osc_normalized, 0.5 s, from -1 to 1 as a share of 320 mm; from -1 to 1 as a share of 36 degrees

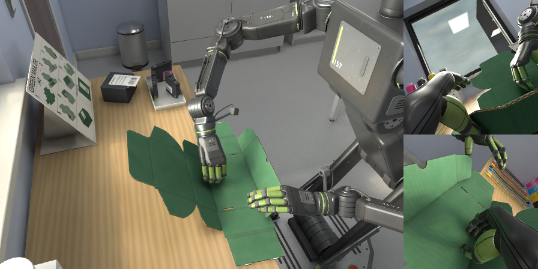R 471 -21 818, 1 1 -100, -2 100 1, 23, tips 15 28 125, 21 66 125, 4 66 125, -13 67 121, -28 68 109. L 407 172 873, 77 -29 -57, -59 5 -81, 96, tips 15 13 123, 21 -106 124, 4 -106 125, -12 -107 121, -28 -105 102. Base. Camera 723 672 1641, -21 -72 -66, -96 29 -1

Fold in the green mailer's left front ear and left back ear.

[0.001, 0.001, -0.001, 0.000, 0.000, 0.000, 0.43, 0.000, 0.000, 0.000, 0.000, 0.000, 0.000, 0.000, 0.000, 0.000, 0.000, 0.000, 0.000, 0.000, 0.000, 0.000, 0.081, -0.148, 0.015, -0.290, 0.624, -0.303, -1.00, 0.000, 0.000, 0.000, 0.000, 0.000, 0.000, 0.000, 0.000, 0.000, 0.000, 0.000, 0.000, 0.000, 0.000, 0.000, 0.000, 0.000, 0.000]
